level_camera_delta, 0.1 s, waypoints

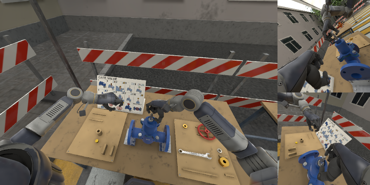R 69 491 311, -28 94 -19, -56 0 83, 23, tips 16 20 107, 16 73 108, 6 44 74, -10 41 66, -21 39 60. L -124 517 390, 44 89 9, -87 45 -19, 13, tips 18 -27 107, 17 -67 107, 6 -43 74, -10 -40 66, -22 -39 59. Base. Camera 1515, 0 70 71, 100 0 0

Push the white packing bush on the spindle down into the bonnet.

R501496501501477501499t500499500i500499500m500500500r500500500l500500500 L500499500500499501501t500500500i499499501m500500499r500500500l501500499 B500500500
